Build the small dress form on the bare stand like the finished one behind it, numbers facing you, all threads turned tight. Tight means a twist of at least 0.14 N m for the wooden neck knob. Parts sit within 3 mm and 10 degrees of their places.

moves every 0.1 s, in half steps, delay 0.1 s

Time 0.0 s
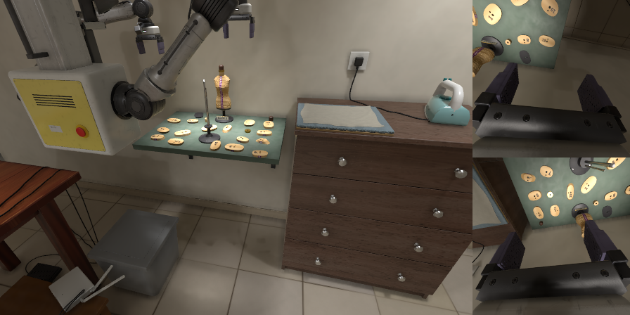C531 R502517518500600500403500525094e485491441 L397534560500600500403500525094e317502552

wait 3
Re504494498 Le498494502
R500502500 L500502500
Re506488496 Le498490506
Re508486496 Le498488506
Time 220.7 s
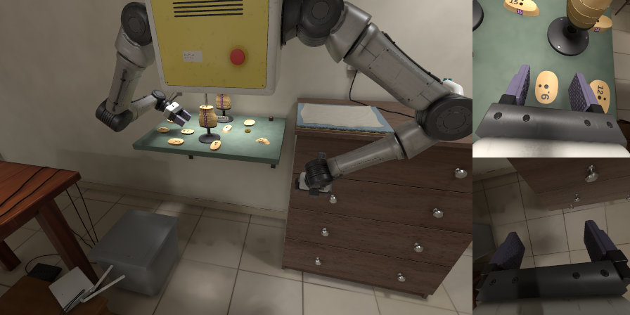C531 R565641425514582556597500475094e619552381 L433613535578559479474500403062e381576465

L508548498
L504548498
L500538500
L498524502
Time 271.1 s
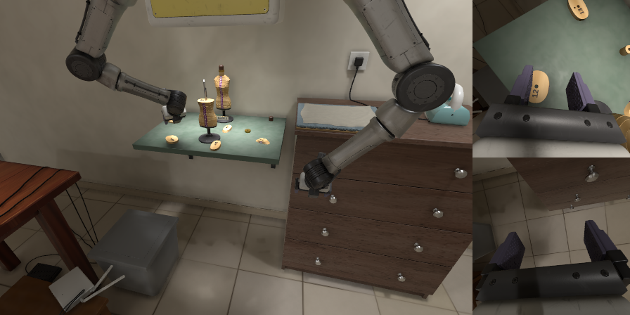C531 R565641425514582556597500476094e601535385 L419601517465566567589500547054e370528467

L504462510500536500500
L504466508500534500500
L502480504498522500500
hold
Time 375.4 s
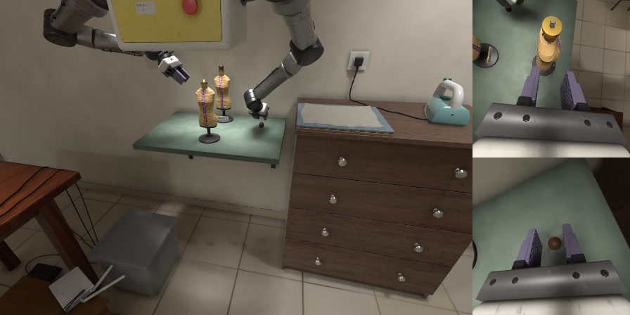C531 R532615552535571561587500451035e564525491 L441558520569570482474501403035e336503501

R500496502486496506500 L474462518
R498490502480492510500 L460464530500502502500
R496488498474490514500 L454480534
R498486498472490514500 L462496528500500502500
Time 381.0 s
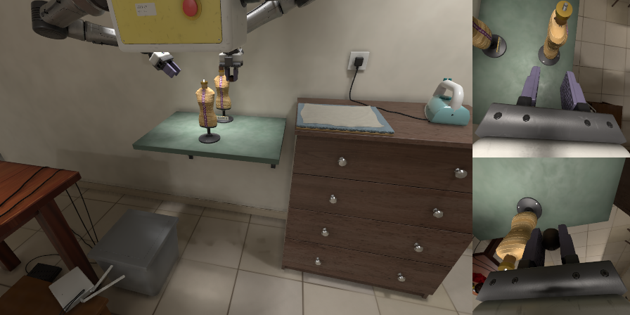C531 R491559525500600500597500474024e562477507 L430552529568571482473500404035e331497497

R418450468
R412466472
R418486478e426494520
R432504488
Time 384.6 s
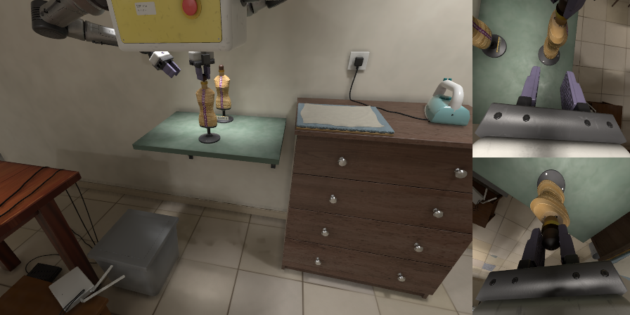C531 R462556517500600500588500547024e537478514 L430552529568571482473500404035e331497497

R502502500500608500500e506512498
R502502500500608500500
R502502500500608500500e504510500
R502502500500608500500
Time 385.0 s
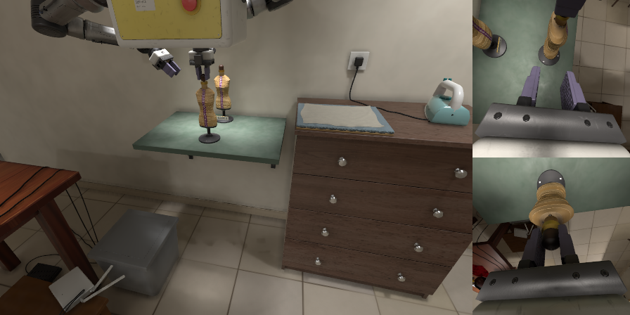C531 R462556517500600500595500469024e538481514 L430552529568571482474501404035e331495497

R502502500500608500500
R502502500500606500500
R502502500500606500500e504512498
R502502500500608500500
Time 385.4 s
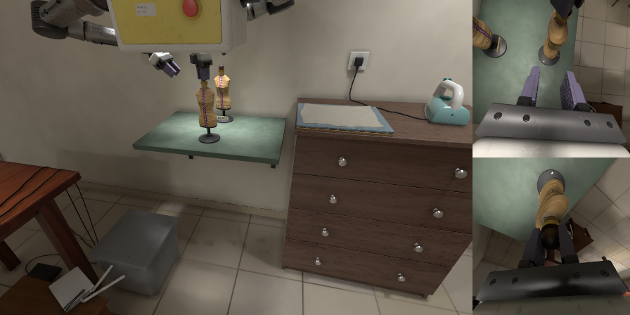C531 R462556517500600500543500410024e539484513 L430552529568571482474501404035e331497497

R502502500500608500500
R502502500500608500500
R502502500500608500500e502512498
R502502500500606500500
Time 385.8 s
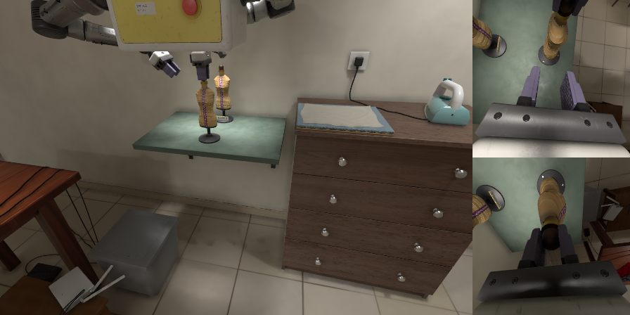C531 R462556517500600500465500406024e541488513 L430552529568571482473500404035e331497497

R502502500500606500500
R502502500500608500500
R502502500500608500500
R502502500500606500500e504518496
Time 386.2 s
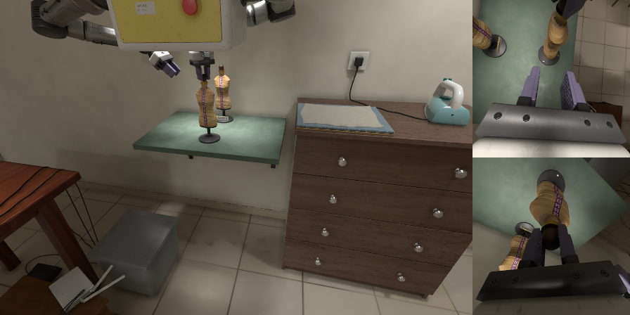C531 R462556517500600500408500460024e542491512 L430552529568571482473500404035e331496497

R502502500500606500500
R502502500500608500500
R502502500500608500500
R502502500500606500500e504524494
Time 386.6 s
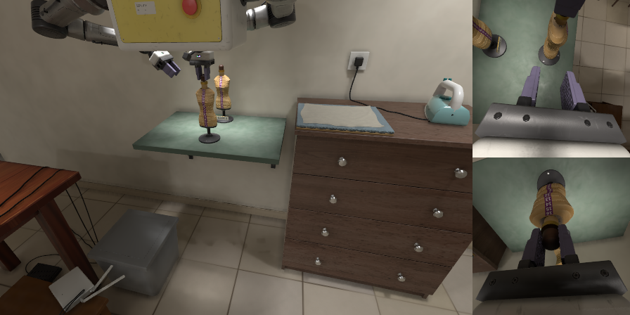C531 R462557517500600500408500538024e542496511 L430552529568571482473500404035e331496497

R502502500500606500500
R502502500500600500490
R502498500500568500500
R502494500500530500500
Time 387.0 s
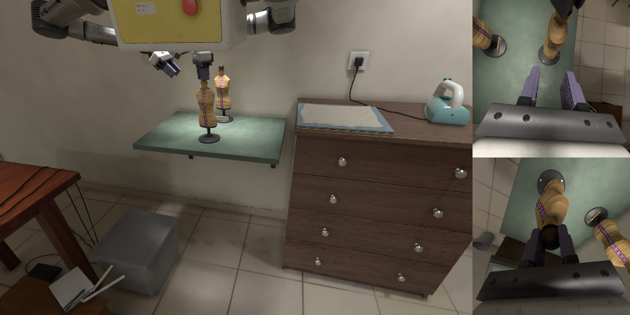C531 R462557517500600500461500592024e543502510 L430552529568571482473500404035e331497497

hold
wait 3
R502496500500500500511
R502498500
R502500500
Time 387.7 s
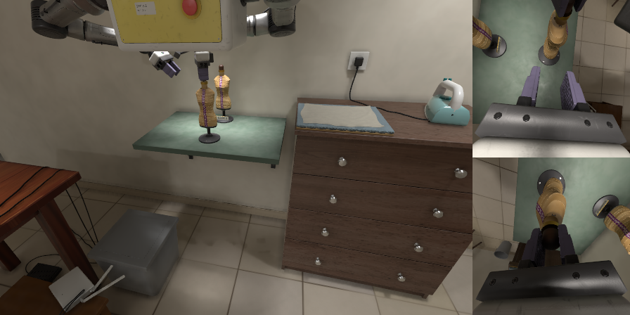C531 R462557517500600500475500597024e543503509 L430552529568571482473500404035e331496497

Re500492502
R502500500500498500500
hold
hold
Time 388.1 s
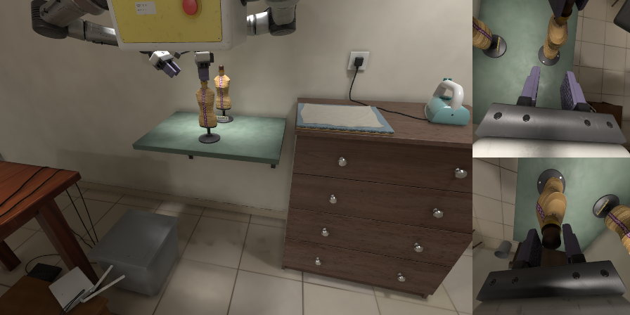C531 R462557517500600500474500597035e543502509 L430552529568571482473501404035e331496497

hold
R500498500500454500500
R498498500500408500500
R498500500500392500500e496472508
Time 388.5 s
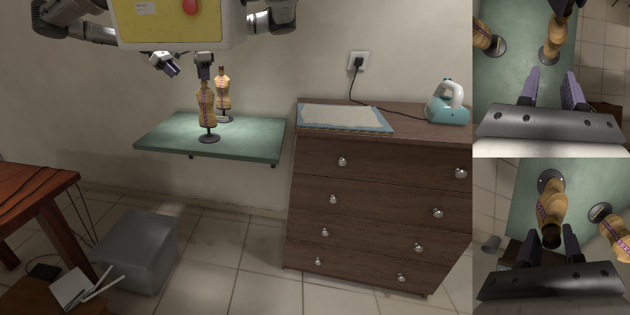C531 R462556517500600500452500588035e543501510 L430552529568571482473500404035e331496497

R500502500500392500500
R500500500500390500500
R500500500500390500500
R500498500500392500500e494474506
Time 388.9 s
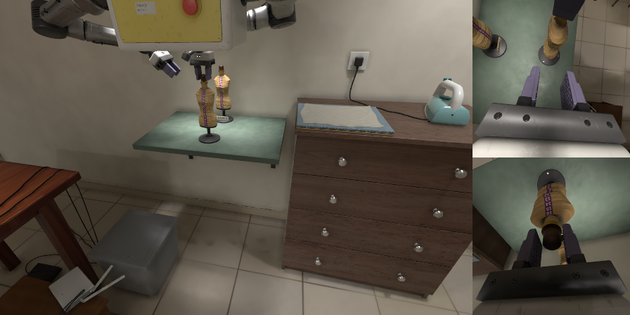C531 R462557517500600500403500525035e542496511 L430552529568571482473500404035e331496497

R500500500500390500500
R500500500500390500500
R500500500500390500500e496478504
R500498500500392500500
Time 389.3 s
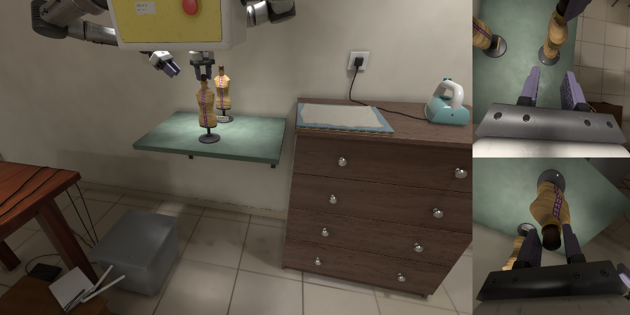C531 R462557517500600500416500446035e542491512 L430552529568571482473500404035e331496497

R500500502500392500500
R500500500500390500500e492478504
R500500500500390500500
R500500500500390500500
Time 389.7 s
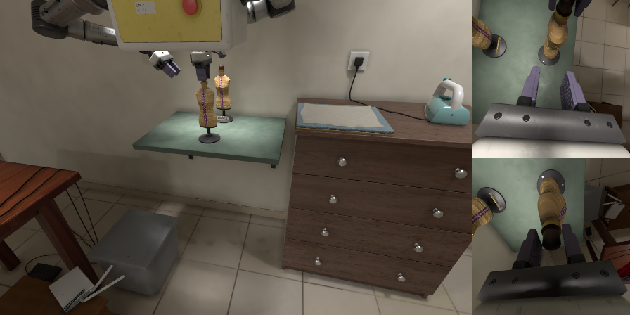C531 R462556517499600500482500402035e540486513 L430552529568571482473500404035e331496497

R500500500500392500500
R500500500500392500500
R500500500500390500500e494482502
R500500500500390500500
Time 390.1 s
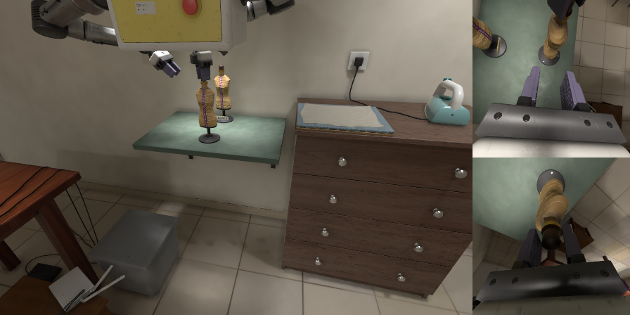C531 R462557517500600499560500420035e540484513 L430552529568571482473500404035e331496497

R500500500502390500500
R500500500500392500500
R500498500500392500500e492484502
R500500500500390500500
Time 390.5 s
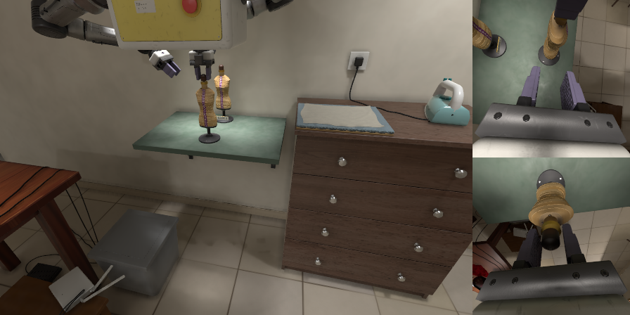C531 R462557517500600500599500489035e538481514 L430552529568571482473500404035e331496497

R500500498500390500500
R500500500500390500500
R500500500500390500500e494484502
R500500500500390500500
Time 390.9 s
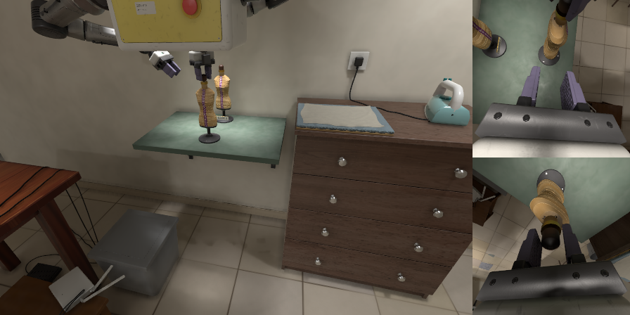C531 R462557517500600500575500566035e537478514 L430552529568571482473500404035e331496497

R500500500500398500479
R500500500500434500500
R500500500500472500500
R500500500500492500500
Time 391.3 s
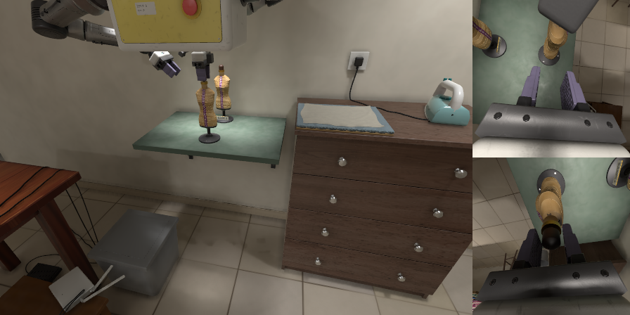C531 R462557517500600500524500597035e536476514 L430552529568571482473500404035e331497497

R500500500500498500500
hold
hold
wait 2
R500500500500546500500
